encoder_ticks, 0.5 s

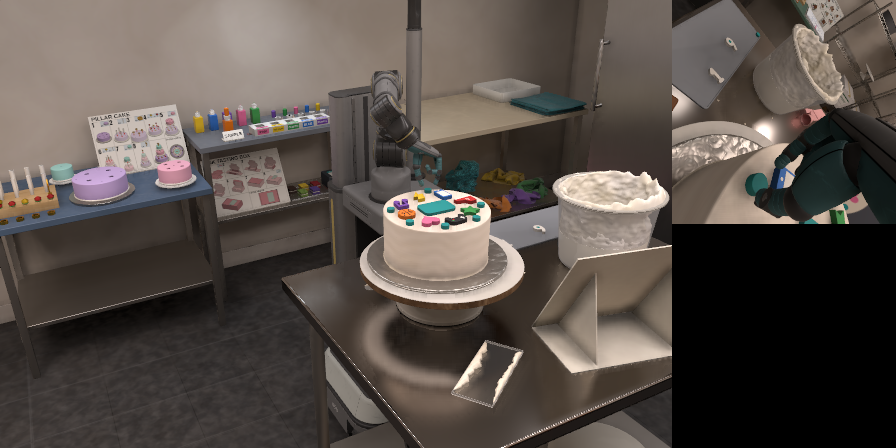R joints 37 19 7 75 36 87 -111, 478 -125 291, 18 -5 -98, 26 97 0, 13, tips 13 21 105, 13 58 106, 6 35 61. Torso joints 593. Base. Camera 1787 -978 895, -83 37 -42, 43 90 -4
2463,2268,2131,2906,2458,3034,786,13,13,21,105,13,58,106,6,35,61,593,0,0,2048

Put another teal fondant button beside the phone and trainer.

2388,2118,2167,3113,2460,2977,936,13,13,21,105,12,58,106,6,37,62,592,0,0,2048
